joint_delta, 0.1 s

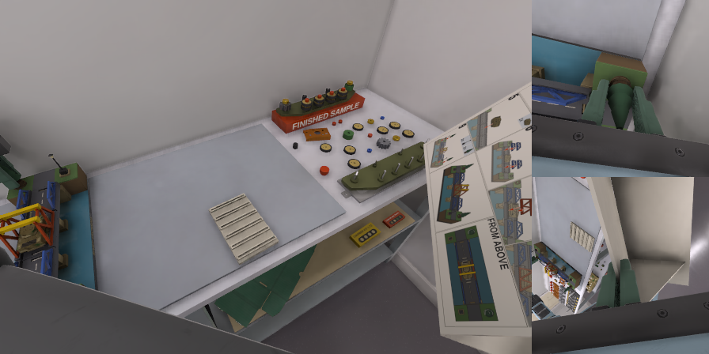R joints 128 62 -83 79 -56 101 -146, 479 -365 1255, 5 51 -86, -7 -86 -51, 3. L joints 77 75 -58 45 -97 87 103, 387 750 952, 1 -1 -100, 72 70 0, 30. Torso joints 480. Base. Head 15 46. Camera 139 20 1403, 67 18 -72, 26 -97 0

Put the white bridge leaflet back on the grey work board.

R501501501500502500500501 L502497499496498503499511 B500500500
